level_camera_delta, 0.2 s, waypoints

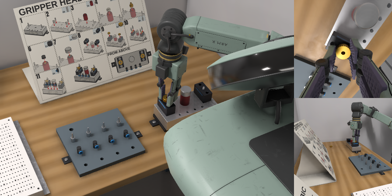R 85 969 1052, 0 100 0, 82 0 -57, 23. Base. Camera 1070, 2 68 73, 100 -3 0

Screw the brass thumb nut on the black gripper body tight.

R500500500500555500478 B500500500
